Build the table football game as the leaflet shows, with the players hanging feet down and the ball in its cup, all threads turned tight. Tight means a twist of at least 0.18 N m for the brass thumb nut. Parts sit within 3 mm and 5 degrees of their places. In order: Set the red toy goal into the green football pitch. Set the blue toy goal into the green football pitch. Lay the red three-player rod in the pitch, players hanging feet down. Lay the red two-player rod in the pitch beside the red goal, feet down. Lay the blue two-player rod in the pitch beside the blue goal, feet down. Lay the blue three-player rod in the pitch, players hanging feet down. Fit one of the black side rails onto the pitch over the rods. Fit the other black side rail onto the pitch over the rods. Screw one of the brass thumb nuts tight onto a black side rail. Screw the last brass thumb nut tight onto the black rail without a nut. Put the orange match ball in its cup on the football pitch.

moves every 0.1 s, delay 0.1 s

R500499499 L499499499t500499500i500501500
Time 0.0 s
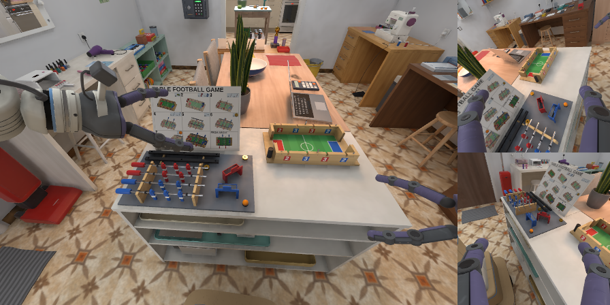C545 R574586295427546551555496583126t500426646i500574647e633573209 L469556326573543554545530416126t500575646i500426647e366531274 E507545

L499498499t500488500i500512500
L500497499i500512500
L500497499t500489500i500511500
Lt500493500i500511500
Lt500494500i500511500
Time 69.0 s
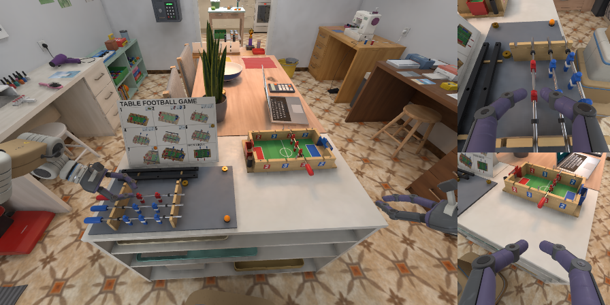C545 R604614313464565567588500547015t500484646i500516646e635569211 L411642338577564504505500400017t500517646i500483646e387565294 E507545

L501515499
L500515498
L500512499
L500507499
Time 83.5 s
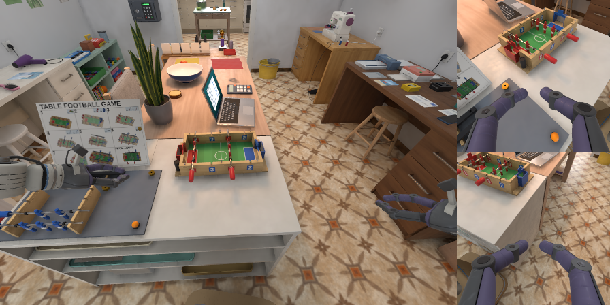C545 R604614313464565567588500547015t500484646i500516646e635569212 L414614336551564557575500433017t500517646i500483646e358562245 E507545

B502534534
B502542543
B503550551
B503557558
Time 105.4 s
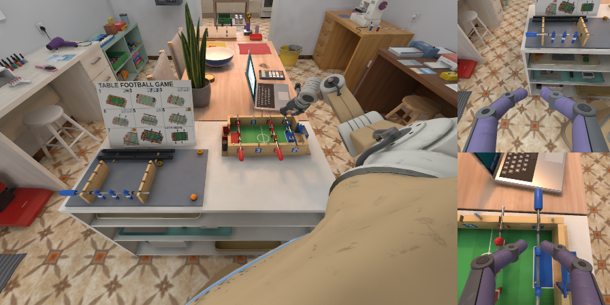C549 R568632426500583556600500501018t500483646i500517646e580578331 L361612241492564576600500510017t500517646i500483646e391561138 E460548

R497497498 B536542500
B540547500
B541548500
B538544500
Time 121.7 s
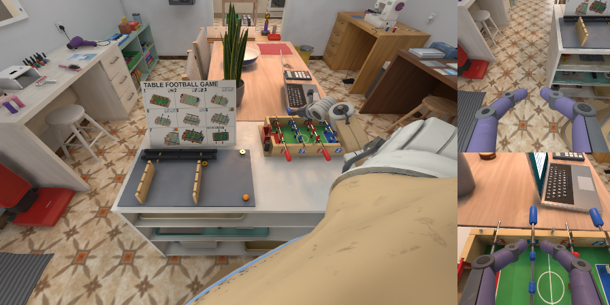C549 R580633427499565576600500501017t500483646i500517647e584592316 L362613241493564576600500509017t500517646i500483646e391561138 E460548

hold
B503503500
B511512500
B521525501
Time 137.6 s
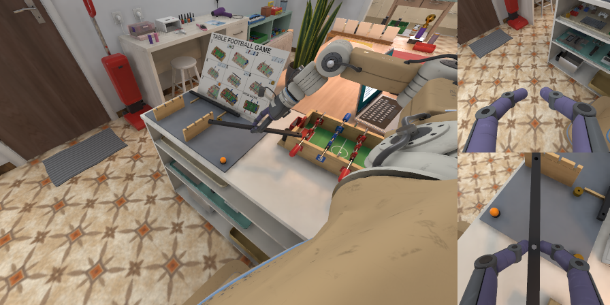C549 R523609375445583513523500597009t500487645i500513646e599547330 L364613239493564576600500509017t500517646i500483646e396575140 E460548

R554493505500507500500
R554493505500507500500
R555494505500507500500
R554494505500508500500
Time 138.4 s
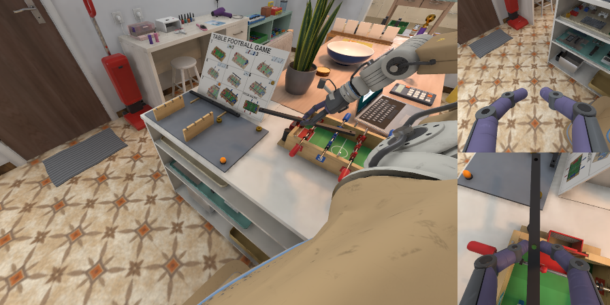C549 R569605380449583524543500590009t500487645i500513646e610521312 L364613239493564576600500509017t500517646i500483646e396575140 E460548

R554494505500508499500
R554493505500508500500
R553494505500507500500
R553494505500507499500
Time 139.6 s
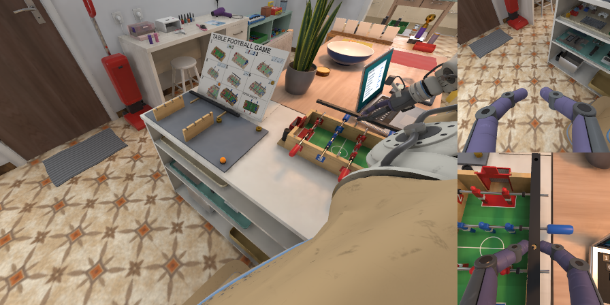C549 R622607387457583536564500577009t500487645i500513646e611532315 L364613239493564576600500509017t500517646i500483646e396575140 E460548

hold
hold
hold
hold
hold
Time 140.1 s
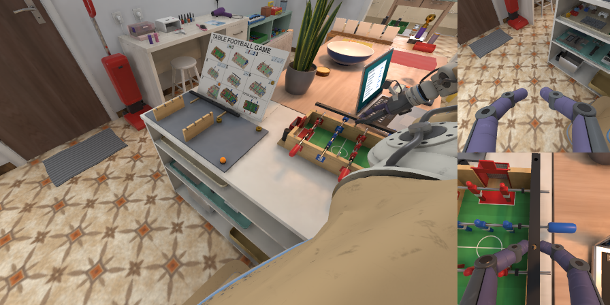C549 R622609387457583536564499577009t500487645i500513646e611534315 L364613239493564576600500509017t500517646i500483646e396575140 E460548

hold
R499498499
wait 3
R499499497499501500500
R499500497
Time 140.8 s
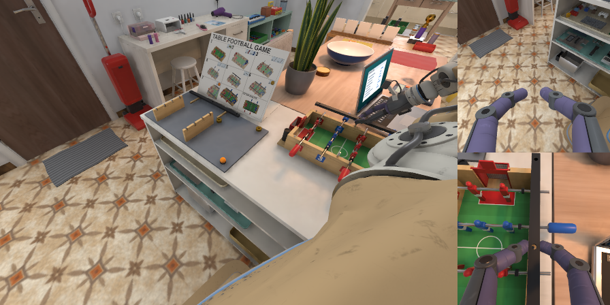C549 R621609387457583536564499577009t500487645i500513646e611534315 L364613239493564576600500509017t500517646i500483646e396575140 E460548

R499501497500501499500
R500501498
R500502499500500500500
R500503499
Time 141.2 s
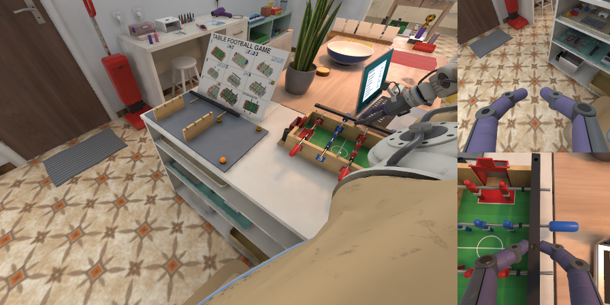C549 R621611386459584536565499576009t500487645i500513646e611534314 L364613239493564576600500509017t500517646i500483646e396575140 E460548

R500504499
R500504499t500523488i500462475
hold
hold
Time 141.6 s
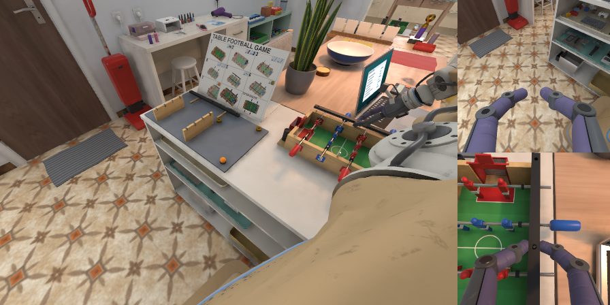C549 R621613387458583536565500576009t500487645i500513646e611536315 L364613239493564576600500509017t500517646i500483646e396575140 E460548

hold
R500500499
R500503499
R500504499
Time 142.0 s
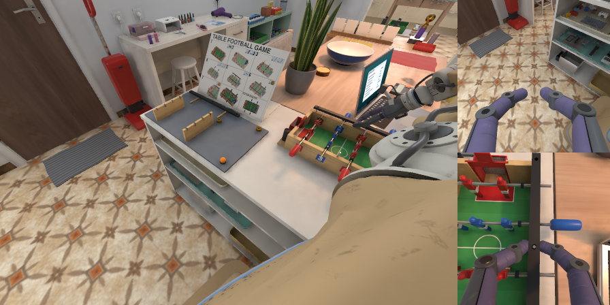C549 R621614387458583536565500576009t500487645i500513646e611536316 L364613239493564576600500509017t500517646i500483646e396575140 E460548

R500504499
R500504498
R500503499
R500501499
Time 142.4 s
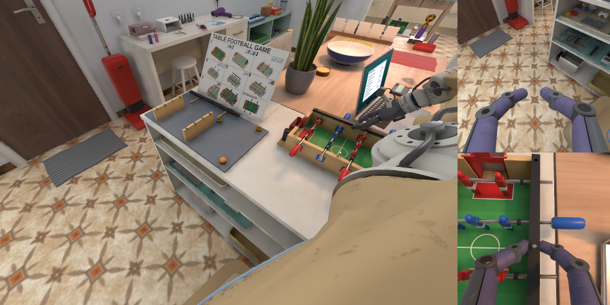C549 R621616387458584536565500576009t500487645i500513646e611538316 L364613239493564576600500509017t500517646i500483646e396575140 E460548

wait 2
Rt500512495i500479490
Rt500501500i500499500
Rt500498500i500502500
Rt500496500i500504500
hold
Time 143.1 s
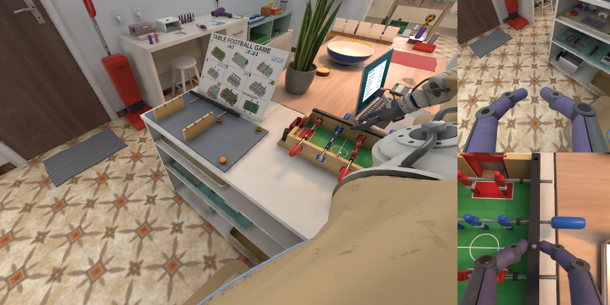C549 R621617387458583536565500576013t500485646i500515646e611538316 L364613239493564576600500509017t500517646i500483646e396575140 E460548

R500499499
Ri500502500
Rt500499500
R500493499t500498500
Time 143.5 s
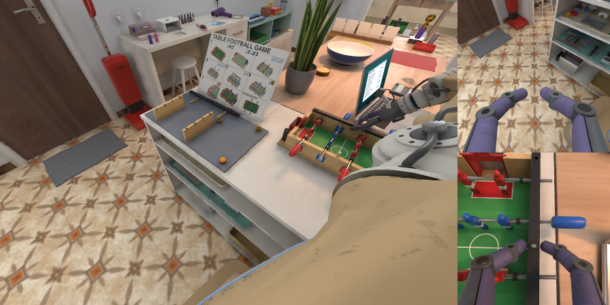C549 R621617387458584536565500576019t500482646i500517646e611539316 L364613239493564576600500509017t500517646i500483646e396575140 E460548

R500484499i500501500
R500477498
R500474498i500501501
R500479499
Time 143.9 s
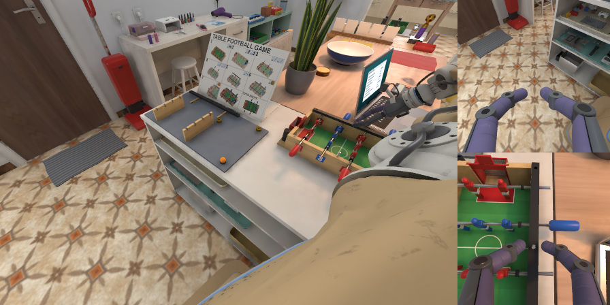C549 R621610387458584536565500576022t500480646i500519646e611535315 L364613239493564576600500509017t500517646i500483646e396575140 E460548

R500489499
hold
hold
hold
R500495499e499502504 L500495499e501498501
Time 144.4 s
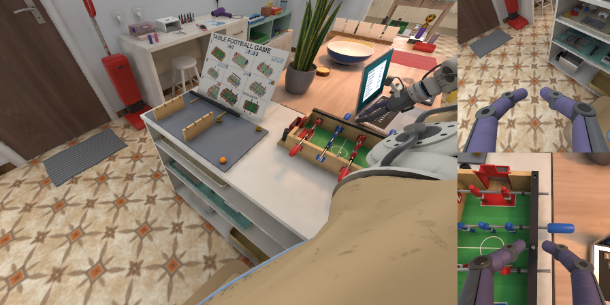C549 R621607387458584536565500576023t500480646i500519647e611532315 L364613239493564576600500509017t500517646i500483646e396575140 E460548

R500488499e498497505 L500488499e501493502
R500480499e497489506 L500481499e501487502
R500475499e497484506 L500476498e500482502
R499473499e497482505 L499474498e499481502
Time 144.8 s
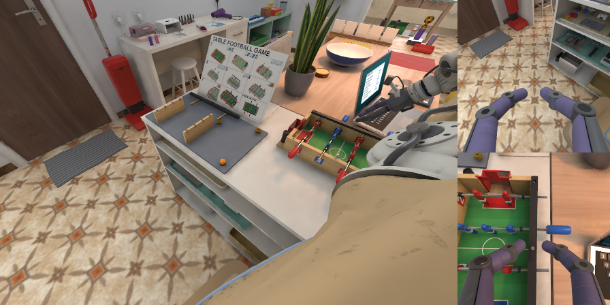C549 R621606387458583536565500576023t500480646i500519647e610534316 L364612240493564576600500509017t500517646i500483646e396576141 E460548

R499476498e498483504 L500477499e500482502
R499478498e498484504 L500479499e500482501
R500479499e498484504 L500480499e501482501
R500480499e498484504 L500481499e501482501
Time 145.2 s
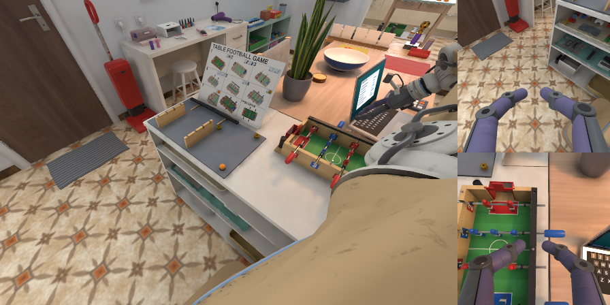C549 R620605388458583536565500576023t500480646i500519647e608534319 L363610240493564576600500510017t500517646i500483646e395576142 E460548

R500478499e498483503 L500480499e501481501
R500479498e498483503 L500480498e501482501
R500479498e498484504 L500480498e501482501
R500480498e497484504 L500480499e501482501
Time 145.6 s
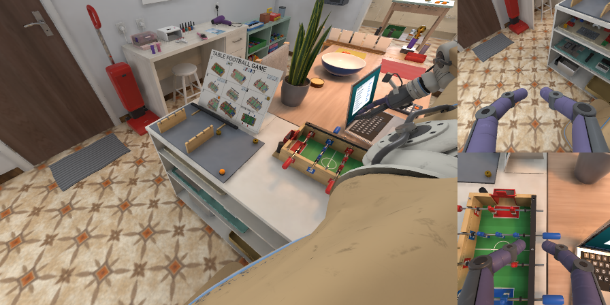C549 R620605388458583536565500576023t500480646i500519647e607535321 L363611241493564576600500509017t500517646i500483646e395577143 E460548

R500481499e497485505 L500481499e501482502
R500486499e496489506 L500486499e503485502
R500492498e496495505
hold
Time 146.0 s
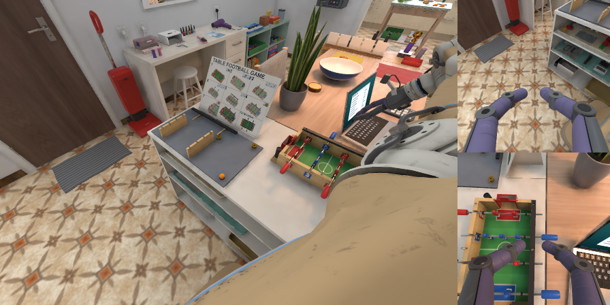C549 R620607389458584536565500576023t500480646i500519647e605538323 L362612241493564576600500509017t500517646i500483646e395579144 E460548

hold
hold
hold
hold
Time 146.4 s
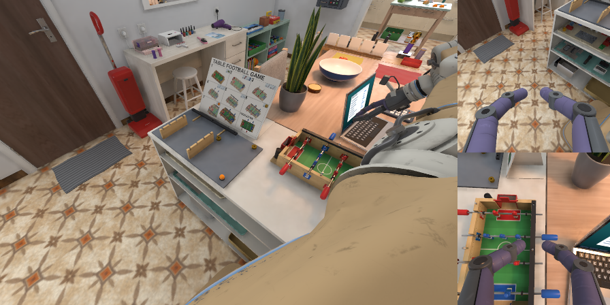C549 R620607389458584536565500576023t500480646i500519647e604538324 L362613241493564576600500509017t500517646i500483646e395579144 E460548

B502501499
B507504496
R499498499 B513507491
B518510487
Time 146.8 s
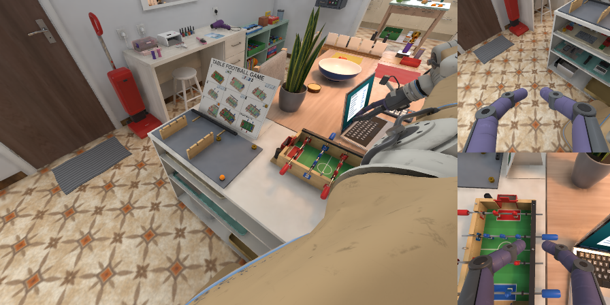C548 R619607389458583536565500576023t500480646i500519647e604538324 L362613241493564576600500509017t500517646i500483646e395579144 E460548

B523513485
L499499499 B528517482
B533519478
B538521474
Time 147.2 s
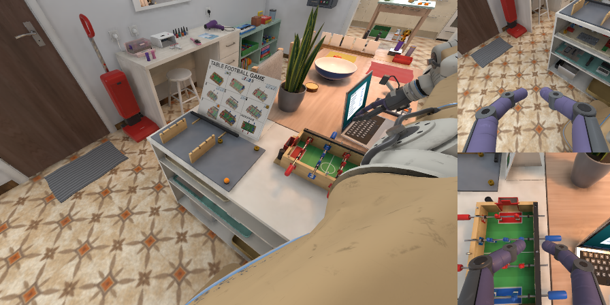C549 R619607389458583536565500576023t500480646i500519647e605538324 L362613241493564576600500509017t500517646i500483646e397579143 E460548

B542523472
B545525470
B549527467
B552529465
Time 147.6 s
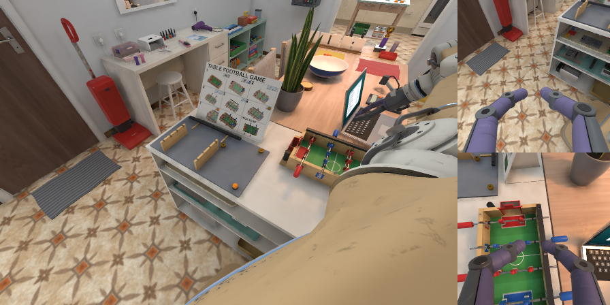C548 R619607389458583536565500576023t500480646i500519647e606538325 L362613241493564576600500509017t500517646i500483646e399579142 E460548

B553529465
B556530463
B558531462
B558532462
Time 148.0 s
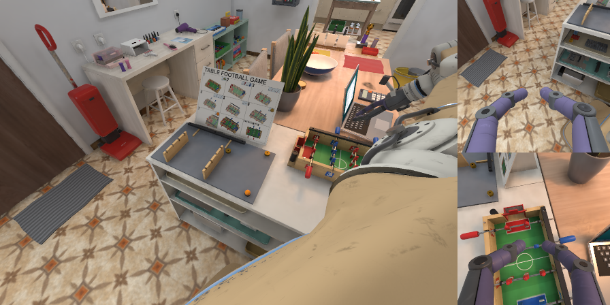C548 R619607389458583536565500576023t500480646i500519647e606539325 L362613241493564576600500509017t500517646i500483646e399579142 E460548

B557531463
B555530463
B555530463
B553529465
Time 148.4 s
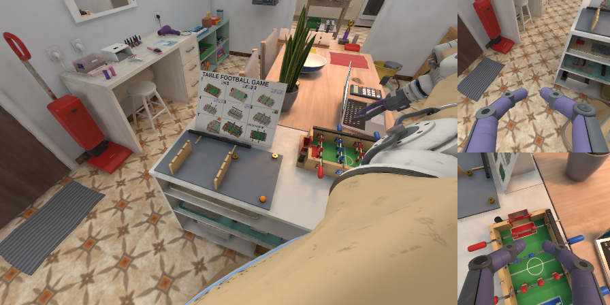C549 R620607389458583536565500576023t500480646i500519647e606539325 L362613241493564576600500509017t500517646i500483646e399579142 E460548

B551528467
B549527468
B545525470
B541523472
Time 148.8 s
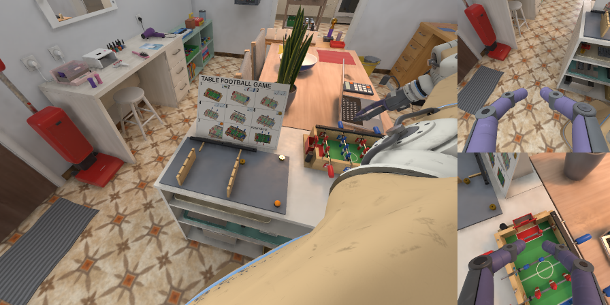C549 R620607389458584536565500576023t500480646i500519647e606539324 L362613241493564576600500509017t500517646i500483646e399579142 E460548

B537520475
B532518479
B527515482
B522513485
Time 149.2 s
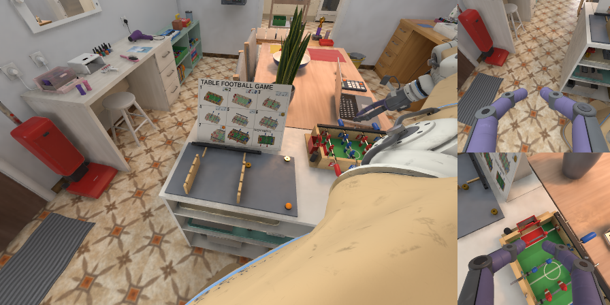C549 R620607388458583536565500576023t500480646i500519647e606539324 L362613241493564576600500509017t500517646i500483646e398579142 E460548

B517509489
B512507492
B506503496
hold
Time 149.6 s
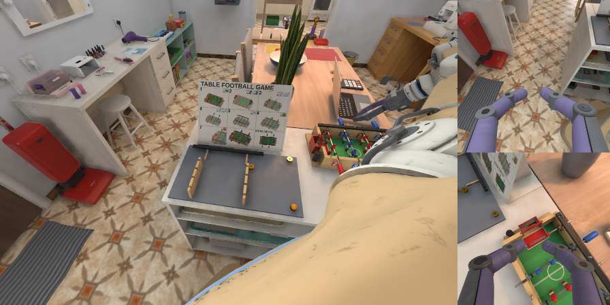C549 R620607388458584536565500576023t500480646i500519647e605539324 L362613241493564576600500509017t500517646i500483646e396579143 E460548

hold
hold
hold
hold
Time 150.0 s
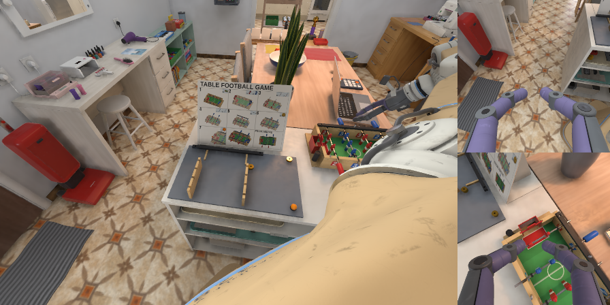C549 R620607389458583536565500576023t500480646i500519647e604539324 L362613241493564576600500509017t500517646i500483646e395579144 E460548

hold
hold
hold
Re503498497
Re506495493
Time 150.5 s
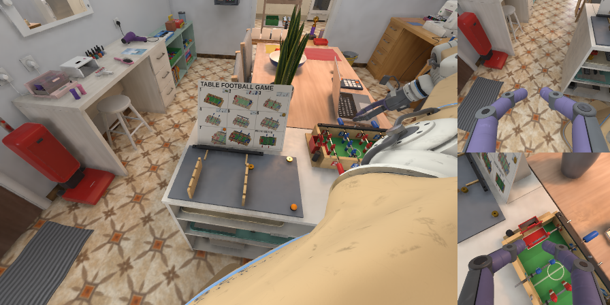C549 R620607389458584536565500576023t500480646i500519647e604538324 L362613241493564576600500509017t500517646i500483646e395579144 E460548

Re508493490
Re508493490
Re507493490
Re506493491
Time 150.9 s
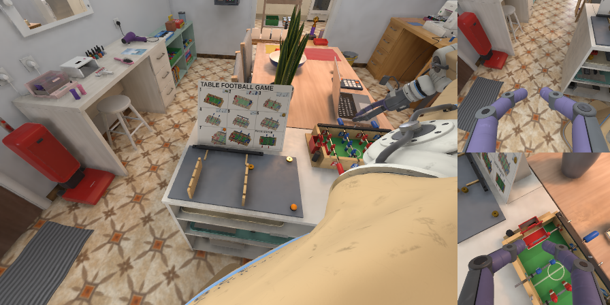C549 R620607389458584535565500576023t500480646i500519647e607536320 L362613241493564576600500509017t500517646i500483646e395579144 E460548

R500498499e505493492
R497499499e504494493
R488502499500498500500e503494495
R477505500500497500500
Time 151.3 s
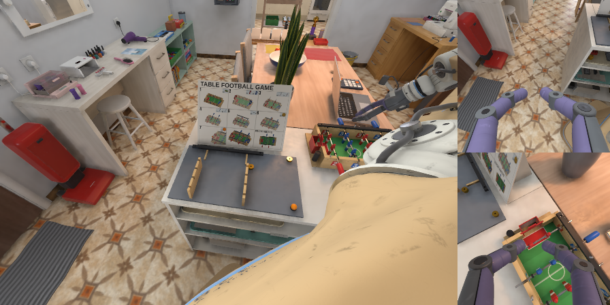C549 R618607389458584535564500576023t500480646i500519647e609533317 L362613241493564576600500509017t500517646i500483646e395579144 E460548

R465510501500496500500
R457512501500495499500
R452514501500494499500
R451515501500493500500
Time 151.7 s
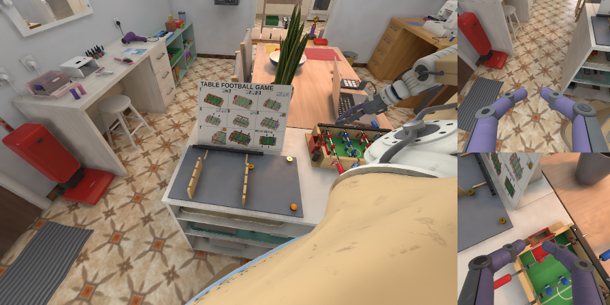C549 R603613389457584532559500581023t500480646i500519647e610531315 L362613241493564576600500509017t500517646i500483646e395579144 E460548

R450515502500493500500
R450515502500493500500
R449515501500493500500
R449515501500494499500
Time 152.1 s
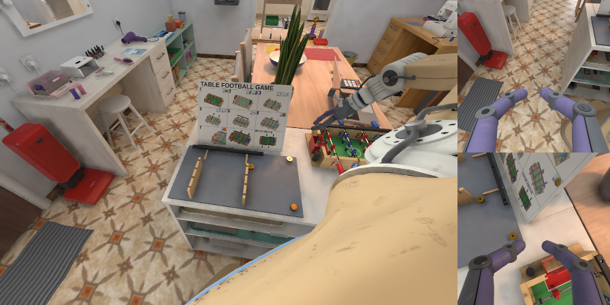C549 R581620390454584527551500586023t500480646i500519647e609534318 L362613241493564576600500509017t500517646i500483646e395579144 E460548

R449515502500494499500
R449515502500493500500
R449516502500493500500
R450516501500494499500
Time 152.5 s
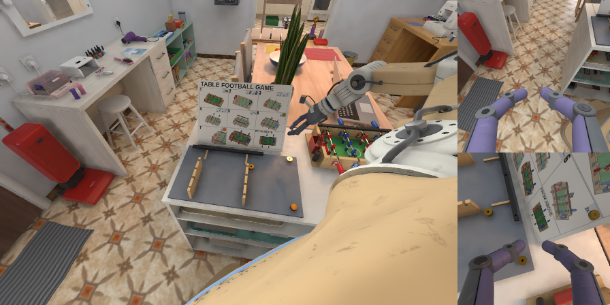C549 R560627391452585522542500591023t500480646i500519647e604541325 L362613241493564576600500509017t500517646i500483646e395579144 E460548

R450516501500494499500
R450515502500493500500
R450515502500493500500
R450515502500494499500
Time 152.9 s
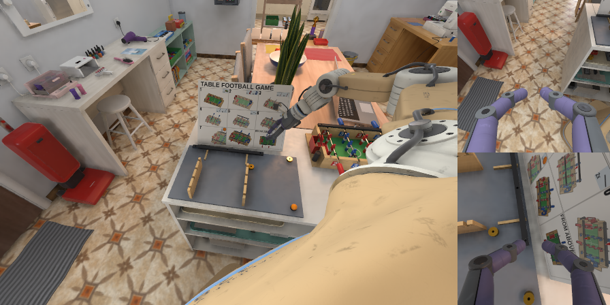C549 R538635392451585517533500594023t500480646i500519647e595551332 L362613241493564576600500509017t500517646i500483646e395579144 E460548

R449516501500494499500
R448516501500493499500
R450515502500493499500
R451515502500494499500
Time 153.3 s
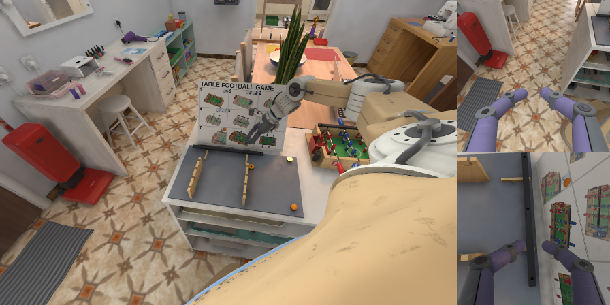C549 R517642393450586512523500597023t500480646i500519647e580560340 L362613241493564576600500509017t500517646i500483646e396579144 E460548

R456514501500495499500
R464512501501496500500
R475510500501497500500
R486507500501498500500
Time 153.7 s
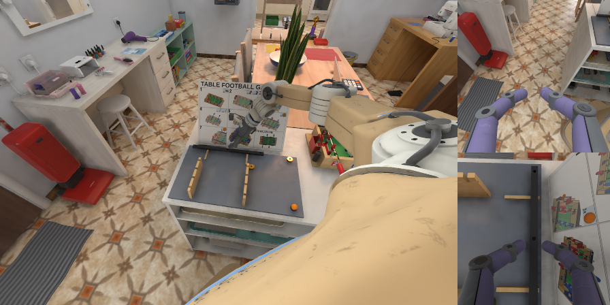C549 R499648394450586508516500599023t500480646i500519647e560565344 L363613241493564576600500510017t500517646i500483646e396579144 E460548

R494503500
R499500499
hold
hold
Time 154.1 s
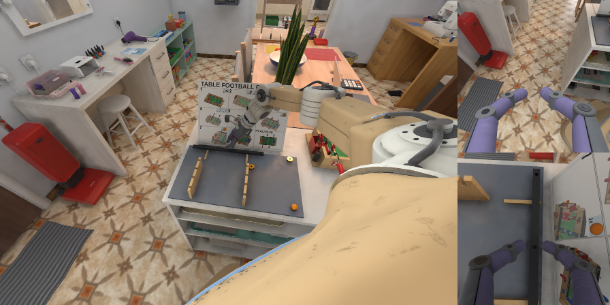C549 R497650394450586508515500599023t500480646i500519647e555566344 L363613241493564576600500509017t500517646i500483646e396579144 E460548

hold
hold
R502499499
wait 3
R501505499
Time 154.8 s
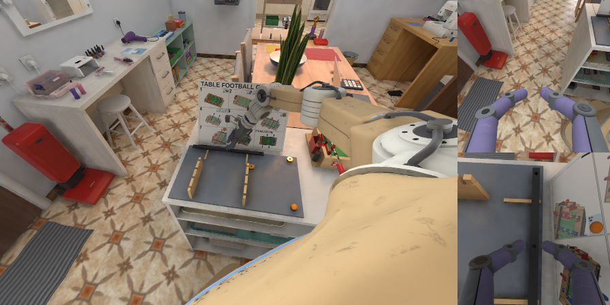C549 R497650394450586508515500599023t500480646i500519647e555567344 L363613241493564576600500509017t500517646i500483646e396579144 E460548

R501511500499499500500
R500514500
R500513500
R501514498
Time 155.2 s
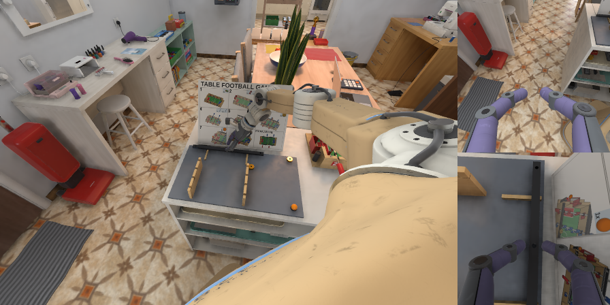C549 R497655394450586506514501599023t500480646i500519647e549568343 L363613241493564576600500509017t500517646i500483646e396579144 E460548

R501512498
hold
R500500499
hold
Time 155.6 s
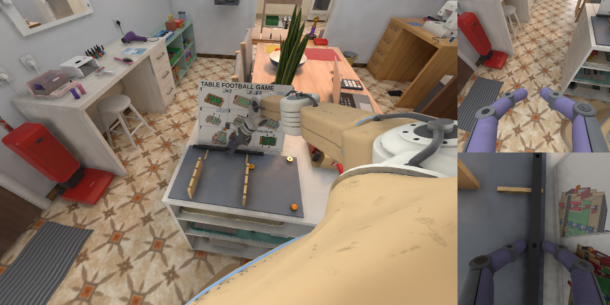C549 R497660394450586506514501599023t500480646i500519647e542571342 L363613241493564576600500509017t500517646i500483646e396579144 E460548

Rt500504501i500494500
hold
Rt500505500i500494500
Rt500506500i500494500
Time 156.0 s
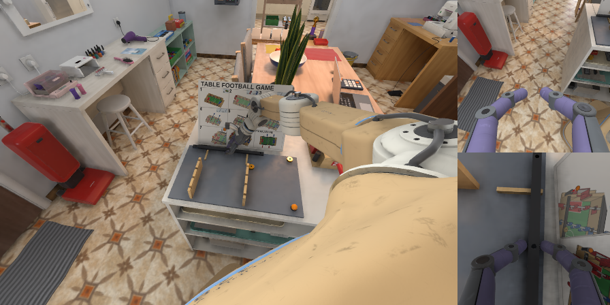C549 R497660395450586506514501599017t500483646i500516647e542571342 L363613241493564576600500509017t500517646i500483646e396579144 E460548

Rt500502499i500497499
Rt500511495i500483492
Rt500521489i500469482
Rt500527485i500462475
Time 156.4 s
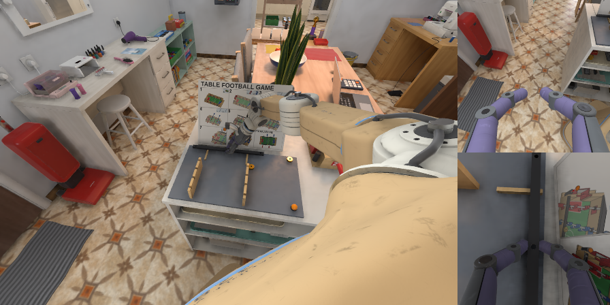C549 R497660395450587507514501599011t500486646i500513647e542571342 L363613241493564576600500509017t500517646i500483646e396579144 E460548

hold
hold
hold
hold
R501497498
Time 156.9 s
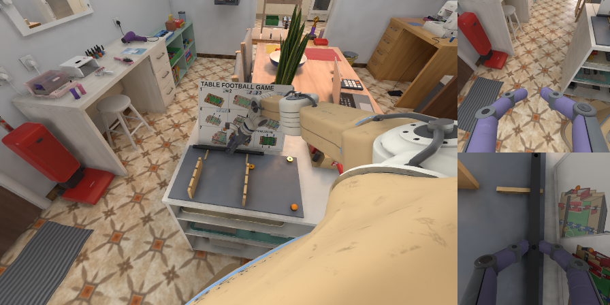C549 R497660395450587506514501599009t500487645i500512646e542571342 L363613241493564576600500509017t500517646i500483646e396579144 E460548

hold
hold
hold
R501491498
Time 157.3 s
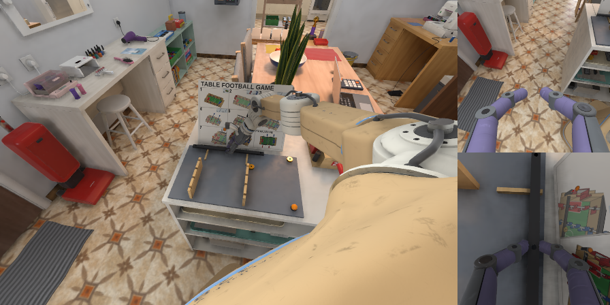C549 R497660395450587507514501599009t500487645i500512646e542571342 L363613241493564576600500509017t500517646i500483646e396579144 E460548

R501483498
R502473498
R502466497
R501462498500500500500
